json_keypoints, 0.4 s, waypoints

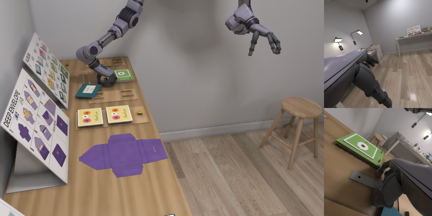R 384 -384 0, 0 0 -100, -50 87 0, 17, tips 16 24 109, 23 69 110, 5 43 74, -11 40 66, -27 38 59. L 330 401 300, 45 18 -87, -30 -89 -34, 96, tips 15 12 123, 26 -105 124, 5 -106 125, -16 -106 122, -40 -102 103. Base. Camera 1704 437 752, -81 -30 -50, -36 93 3
{"right": {"points": [384.7, -383.7, 119.9, 393.6, -399.7, -0.1, 375.1, -367.6, -0.1], "thumb": [15.6, 24.1, 108.6], "index": [22.9, 69.0, 109.8], "middle": [5.0, 43.4, 74.2], "ring": [-11.3, 40.0, 65.9], "little": [-27.1, 37.7, 59.5]}, "left": {"points": [275.3, 379.3, 404.9, 312.2, 349.0, 280.4, 346.9, 452.5, 319.6], "thumb": [15.0, 12.0, 123.1], "index": [25.9, -105.4, 124.4], "middle": [5.0, -106.2, 125.3], "ring": [-16.1, -106.4, 121.7], "little": [-39.7, -102.0, 103.2]}, "base": [0.0, 0.0, 0.000]}

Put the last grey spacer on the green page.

{"right": {"points": [385.2, -383.6, 115.3, 394.5, -399.9, -4.7, 375.8, -367.7, -4.8], "thumb": [15.5, 23.3, 108.2], "index": [22.7, 69.2, 109.4], "middle": [5.0, 43.4, 74.3], "ring": [-11.3, 40.0, 66.0], "little": [-26.9, 37.7, 58.7]}, "left": {"points": [275.2, 379.5, 404.9, 312.0, 349.2, 280.4, 346.8, 452.7, 319.6]}, "base": [0.0, 0.1, 0.000]}
